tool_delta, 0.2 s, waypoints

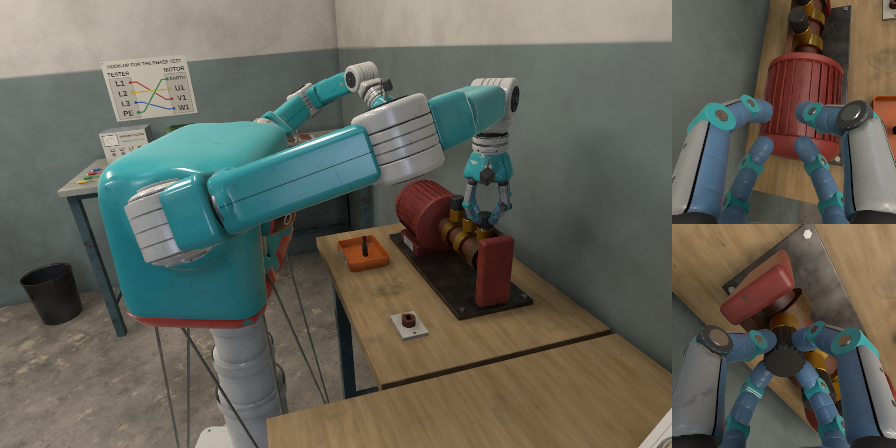R 257 323 719, 1 100 0, -41 0 91, 23, tips 0 -17 121, 17 0 121, 0 19 122, -19 0 122. L 156 231 1005, 46 66 -60, -61 -26 -75, 28, tips 0 20 123, 20 0 124, 0 -21 123, -21 0 123. Base. Camera 505, -3 40 91, 100 8 0

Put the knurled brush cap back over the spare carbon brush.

R500501500501499560486t500506497i491501496m498489495r512501494 L500500500500500500501t500500500i500500500m500500500r500500500 B500500500
